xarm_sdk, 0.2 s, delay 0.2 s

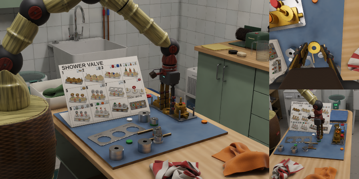R 698 -127 119, 1 0 -100, 0 -100 0, 51. Base. Camera -146 -1507 755, 42 85 -32, 90 -44 1
arm.set_servo_cartesian([698.2, -126.6, 119.4, -180.0, -0.4, 0.0])
arm.set_gripper_position(325)
base.move(0.0, 0.0, 0.0)

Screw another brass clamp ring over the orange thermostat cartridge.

arm.set_servo_cartesian([725.4, -87.4, 157.2, -180.5, -0.3, 45.1])
arm.set_gripper_position(262)
base.move(-0.1, 0.0, 0.0)
